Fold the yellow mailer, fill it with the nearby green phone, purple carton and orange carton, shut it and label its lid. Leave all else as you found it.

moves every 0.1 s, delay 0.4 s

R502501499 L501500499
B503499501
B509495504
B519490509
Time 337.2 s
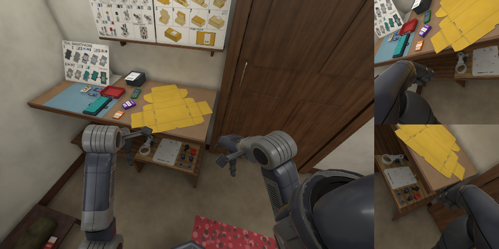C546 R533621324500600500469500595096t515488623i521606624m504606625r487607622l472604602e574631263 L444624335500600500531500405096t515512623i521394624m504394625r487393622l472396602e445629257 E482546

R502503502 B528485513
L502502503 B536481517
B543477520
B549475523
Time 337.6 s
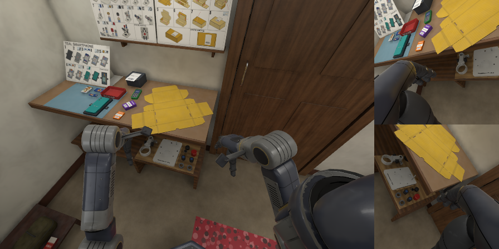C546 R533621324500600500469500595096t515488623i521606624m504606625r487607622l472604602e574631265 L444624336500600500531500405096t515512623i521394624m504394625r487393622l472396602e445629259 E482546

B553473525
B556471526
B557471527
B557471527
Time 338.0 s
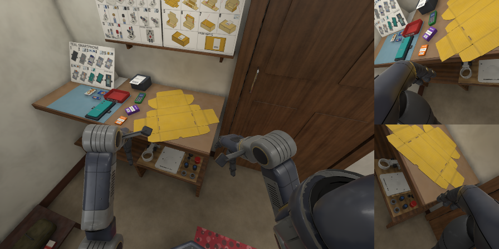C546 R533621324500600500469500595096t515488623i521606624m504606625r487607622l472604602e574631264 L444624336500600500531500405096t515512623i521394624m504394625r487393622l472396602e445629258 E482546

B555472525
B551474524
B546477522
B539479519
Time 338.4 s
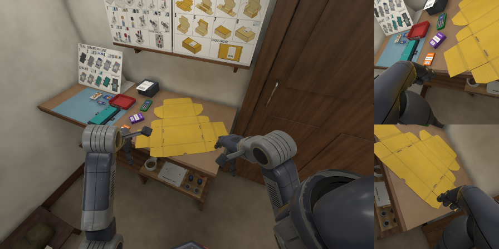C546 R533621324500600500469500595096t515488623i521606624m504606625r487607622l472604602e574631263 L444624335500600500531500405096t515512623i521394624m504394625r487393622l472396602e445629257 E482546

B532483515
B524487511
B515492507
hold
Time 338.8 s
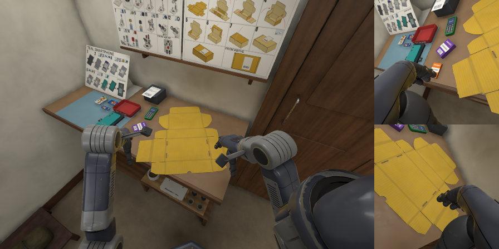C546 R533621323500600499469501595096t515488623i521606624m504606625r487607622l472604602e573630261 L444624334500600499531499405096t515512623i521394624m504394625r487393622l472396602e444628255 E482546

hold
hold
hold
hold
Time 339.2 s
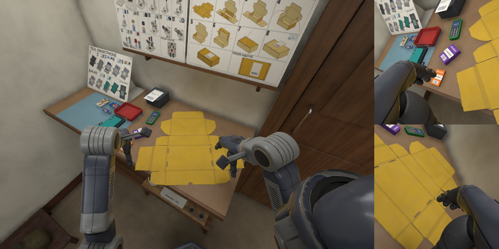C546 R533621322500600500469500595096t515488623i521606624m504606625r487607622l472604602e573630260 L444624333500600500531500405096t515512623i521394624m504394625r487393622l472396602e444629254 E482546

L500501500
hold
hold
hold
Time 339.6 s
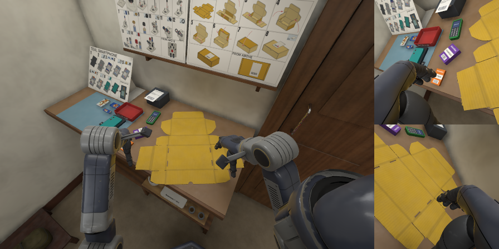C546 R533621322500600500469500595096t515488623i521606624m504606625r487607622l472604602e573631261 L444624334500600500531500405096t515512623i521394624m504394625r487393622l472396602e444629255 E482546

hold
B500500499
B500500490
B500501473
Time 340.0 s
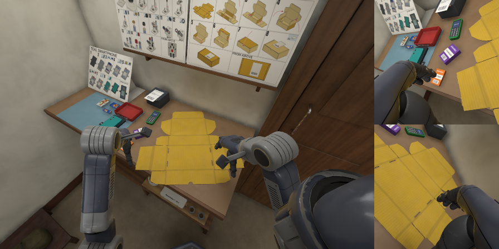C546 R533621322500600500469500595096t515488623i521606624m504606625r487607622l472604602e573631261 L444624334500600500531500405096t515512623i521394624m504394625r487393622l472396602e444629255 E482546

B500502456
B500502445
B501502441
B501502444
B501502454
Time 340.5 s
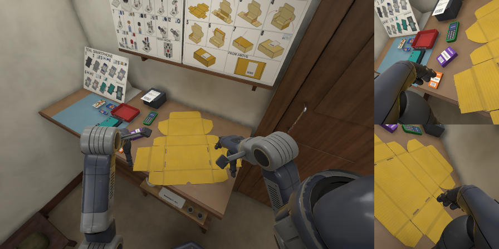C546 R533621322500600500469500595096t515488623i521606624m504606625r487607622l472604602e574630261 L444624334500600500531500405096t515512623i521394624m504394625r487393622l472396602e445629255 E482546

B500502470
hold
hold
hold
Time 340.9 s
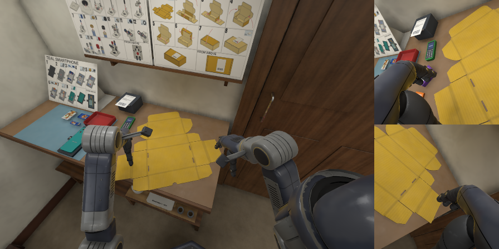C546 R534621323500600500469500595096t515488623i521606624m504606625r487607622l472604602e575630261 L444624335500600500531500405096t515512623i521394624m504394625r487393622l472396602e446628257 E482546

hold
hold
hold
hold
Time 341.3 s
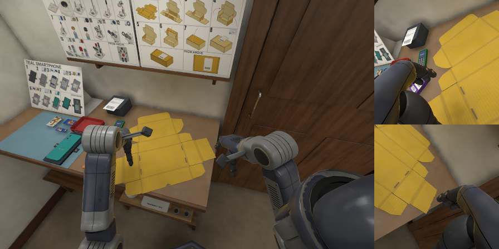C546 R534621323500600500469500595096t515488623i521606624m504606625r487607622l472604602e574630263 L444624335500600500531500405096t515512623i521394624m504394625r487393622l472396602e445628257 E482546

hold
E510502
E532507
E557513
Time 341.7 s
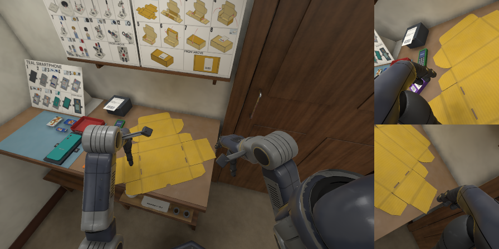C546 R534621323500600500469500595096t515488623i521606624m504606625r487607622l472604602e574630262 L444624335500600500531500405096t515512623i521394624m504394625r487393622l472396602e445628256 E482546

E568516
E556513
hold
hold
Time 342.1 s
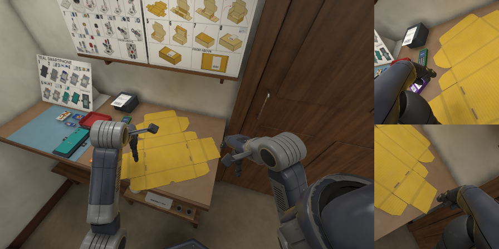C548 R544620319500600500480500598096t515488623i521606624m504606625r487607622l472604602e577630254 L457623341500600500520500402096t515512623i521394624m504394625r487393622l472396602e449628263 E489547

hold
hold
hold
hold
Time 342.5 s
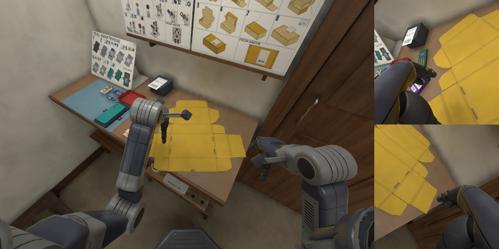C550 R560619310500600500499500600096t515488623i521606624m504606625r487607622l472604602e581629239 L478622347500600500501500400096t515512623i521394624m504394625r487393622l472396602e456627272 E500550

hold
Lm500501500
Li498500500m500515500r500508501l500501501
Li496500500m500547485r500538496l502520507
Li495500500m501555465r502563471l505552498
Lm502541453r502553450l507562471
Li498500500m502517465r502526452l505541452
Lr501504473l502513464
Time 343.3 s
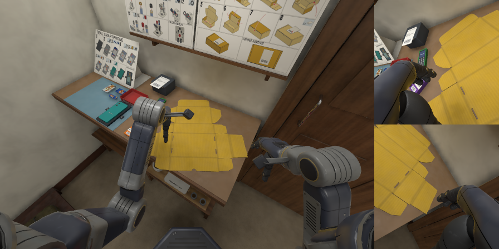C550 R560619309500600500499500600096t515488623i521606624m504606625r487607622l472604602e581629239 L479622347500600500500500400096t515512623i520394624m504404625r487399622l472397603e456627272 E500550

Lm501501495l500500483
hold
Rm500499500 Lm500500499r500500499l500499497
Ri498500500m500485500r500492501l500499501
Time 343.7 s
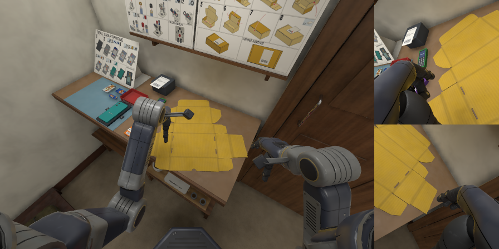C550 R560619309500600500499500600096t515488623i521606624m504606625r487607622l472604602e581629239 L479622347500600500500500400071t515512623i516395624m506456577r489460571l479463569e456627272 E500550

Ri496500500m500453485r500462496l502480507
Ri495500500m501445465r502437471l505448498
Rm502459453r502447450l507438471
Ri498500500m502483465r502474452l505459452
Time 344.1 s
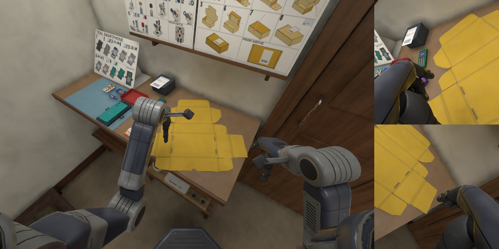C550 R560619309500600500499500600096t515488623i521606624m504605625r487606622l472604602e581629239 L479622347500600500500500400072t515512623i515394624m506456575r490460567l478461560e456627272 E500550

Rm501495483r501496473l502487464
Rl500500483
hold
Rr500500499l500501497 L502499499
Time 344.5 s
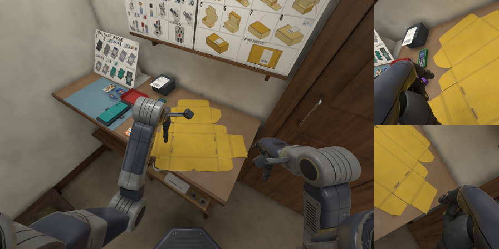C550 R560619309500600500500500600072t515488623i516604624m505546584r489541583l478542588e581629239 L479622347500600500500500400072t515512623i515394624m506456574r490460566l478461560e456627272 E500550

L504498500500502500500
L509495502501506499500
L514492504502510499500e496495511
L519488506502514499500e493492516
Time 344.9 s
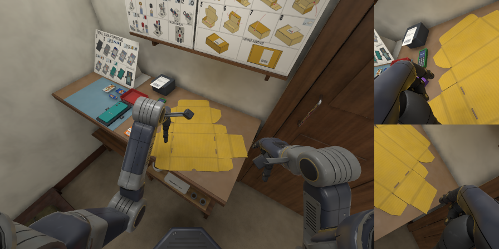C550 R560619309500600500499500600072t515488623i515605624m506543575r490540567l478538561e581629239 L479622347500600500500500400072t515512623i515394624m506456574r490460566l478461560e456627273 E500550

L522485507502518499500e492490520
L525482506503521499500e491488522
L526480505504523500500e488486523
L525480503504526500500e484483525
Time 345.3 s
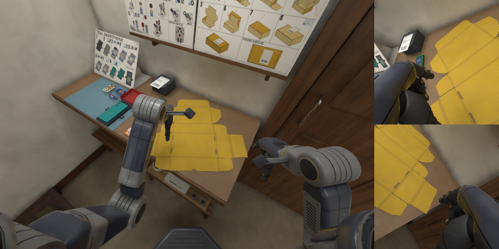C550 R560619309500600500500500600072t515488623i515606624m506543575r490540566l478539560e581629239 L483620349501600501489501401072t515512623i515394624m506456574r490460566l478461560e455625277 E500550

L523480501504527501500e481480525
L519480500504528502500e478477525
L514482497503528503500e475475524
L509485496502527503500e472474522
